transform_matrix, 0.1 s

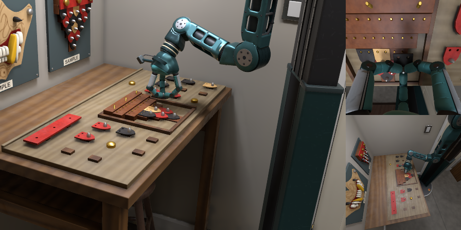R 338 -119 61, -1 0 -100, -79 -61 0, 7, tips 0 -12 135, 10 6 135, -10 6 135. Base. Camera 329 1295 601, -2 -92 -39, -100 -1 7
matrix: 0.611 -0.791 -0.005 0.338 -0.791 -0.611 -0.001 -0.119 -0.003 0.005 -1.000 0.061; gripper: 0.007; thumb: 0.000 -0.012 0.135; index: 0.010 0.006 0.135; middle: -0.010 0.006 0.135
base: 0.000 0.000 0.000

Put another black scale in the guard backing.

matrix: 0.611 -0.792 0.000 0.342 -0.792 -0.611 0.004 -0.108 -0.003 -0.002 -1.000 0.045; gripper: 0.000; thumb: 0.000 -0.006 0.131; index: 0.002 0.001 0.129; middle: -0.001 0.001 0.129
base: 0.000 0.000 0.001
